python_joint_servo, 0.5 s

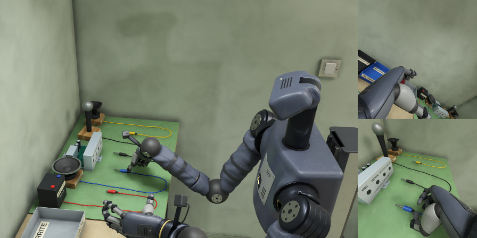R joints 24 0 7 104 143 102 -89, 559 -371 32, 48 -1 -88, -23 -97 -12, 10, tips 18 29 107, 18 64 108, 6 43 74, -10 40 67, -21 39 59. L joints 36 13 18 126 57 -90 70, 525 190 352, 27 -95 -18, -96 -28 0, 96, tips 15 12 123, 21 -106 124, 4 -106 125, -13 -107 122, -28 -104 102. Torso joints 679. Base. Camera 461 1052 1128, -5 -85 -52, -100 3 5
right.servo_j([0.418, 0.002, 0.122, 1.810, 2.490, 1.784, -1.552])
right.gripper.move(0.010)
right.move_thumb(0.018, 0.029, 0.107)
right.move_index(0.018, 0.064, 0.108)
right.move_middle(0.006, 0.043, 0.074)
right.move_ring(-0.010, 0.040, 0.067)
right.move_little(-0.021, 0.039, 0.059)
left.servo_j([0.622, 0.229, 0.313, 2.199, 1.003, -1.564, 1.221])
left.gripper.move(0.096)
left.move_thumb(0.015, 0.012, 0.123)
left.move_index(0.021, -0.106, 0.124)
left.move_middle(0.004, -0.106, 0.125)
left.move_ring(-0.013, -0.107, 0.122)
left.move_little(-0.028, -0.104, 0.102)
torso.move(0.679)
base.move(0.000, 0.000, 0.000)

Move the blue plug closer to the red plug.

right.servo_j([0.426, -0.001, 0.131, 1.733, 2.506, 1.720, -1.518])
right.move_middle(0.006, 0.044, 0.074)
